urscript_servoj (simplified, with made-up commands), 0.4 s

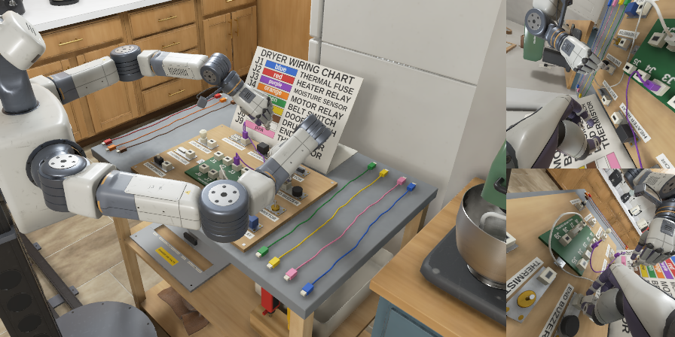R joints 85 51 -79 72 120 -78 -85, 613 -273 58, 21 4 -98, -16 99 1, 4, tips 15 34 124, 15 60 126, 6 45 66, -10 42 59, -21 41 54. L joints 94 12 -86 75 77 -51 -22, 667 -90 122, 49 9 -87, -17 99 0, 10, tips 15 -29 124, 16 -65 125, 6 -44 74, -10 -40 66, -22 -39 60. Torso joints 601. Base. Camera -27 -1065 789, 46 68 -57, 82 -57 -2
right: servoj([1.4754, 0.8849, -1.3792, 1.2579, 2.0890, -1.3580, -1.4790])
right: rq_move(245)
right: set_thumb([0.015, 0.034, 0.124])
right: set_index([0.015, 0.060, 0.126])
right: set_middle([0.006, 0.045, 0.066])
right: set_ring([-0.010, 0.042, 0.059])
right: set_little([-0.021, 0.041, 0.054])
left: servoj([1.6424, 0.2048, -1.5055, 1.3097, 1.3443, -0.8986, -0.3841])
left: rq_move(227)
left: set_thumb([0.015, -0.029, 0.124])
left: set_index([0.016, -0.065, 0.125])
left: set_middle([0.006, -0.044, 0.074])
left: set_ring([-0.010, -0.040, 0.066])
left: set_little([-0.022, -0.039, 0.060])
set_torso([0.601])
set_base([0.000, 0.000, 0.0000])

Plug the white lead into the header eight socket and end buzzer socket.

right: servoj([1.4403, 0.9151, -1.3561, 1.2807, 2.1162, -1.3031, -1.4697])
right: rq_move(255)
right: set_thumb([0.016, 0.044, 0.121])
right: set_index([0.017, 0.050, 0.122])
right: set_middle([0.006, 0.045, 0.064])
right: set_ring([-0.010, 0.042, 0.057])
right: set_little([-0.022, 0.042, 0.051])
left: servoj([1.6413, 0.2051, -1.5052, 1.3079, 1.3455, -0.8980, -0.3865])
left: set_index([0.015, -0.064, 0.125])
left: set_ring([-0.010, -0.040, 0.065])
left: set_little([-0.021, -0.039, 0.060])
set_base([0.000, 0.000, 0.0002])
